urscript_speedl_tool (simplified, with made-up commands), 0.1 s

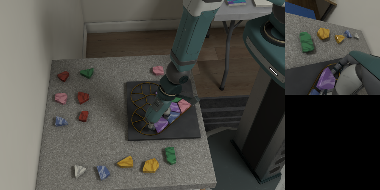R 62 1024 725, 14 96 24, -78 26 -58, 27, tips 15 17 124, 16 74 125, 6 45 63. Base. Camera 1063, 0 77 64, 100 0 0

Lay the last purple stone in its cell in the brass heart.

speedl(in_tool([0.005, 0.013, 0.000, 0.00, 0.00, 0.00]), a=5)
rq_move(223)
set_thumb([0.000, 0.000, 0.000])
set_index([0.000, 0.000, 0.000])
set_middle([0.000, 0.000, 0.000])
set_base([0.000, 0.000, 0.00])
